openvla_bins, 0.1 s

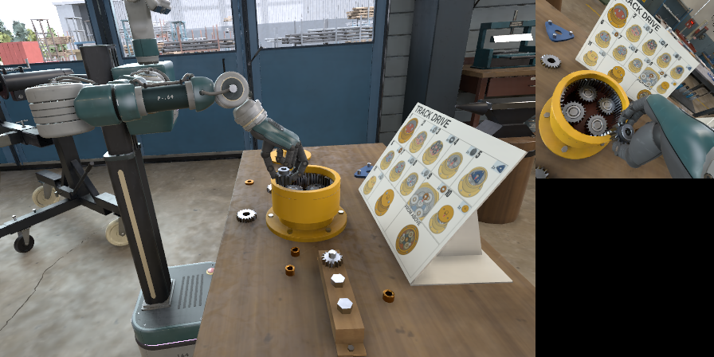R 37 -12 746, 5 91 41, 100 -2 -7, 29, tips 16 25 124, 24 69 125, 5 70 125, -10 42 56, -22 42 51. Base. Camera 453, -6 -91 -40

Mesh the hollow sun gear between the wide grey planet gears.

139 125 140 128 126 127 37 128 128 128 128 128 128 128 128 128 128 128 128 128 128 128 128 128 128
